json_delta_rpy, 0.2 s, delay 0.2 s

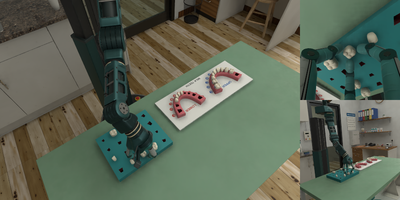R 463 -389 50, 0 1 -100, -100 -4 0, 32, tips 0 -25 153, 21 12 153, -21 12 152. Base. Camera 702 -605 776, -39 48 -78, 83 56 -7

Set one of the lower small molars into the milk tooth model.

{"arm": {"position": {"x": 0.1, "y": -0.1, "z": -0.6}, "grip": 0.15, "thumb": {"thumb_x": 0.0, "thumb_y": 4.5, "thumb_z": 0.0}, "index": {"index_x": -3.7, "index_y": -1.8, "index_z": 0.0}, "middle": {"middle_x": 3.0, "middle_y": -1.7, "middle_z": 0.0}}}
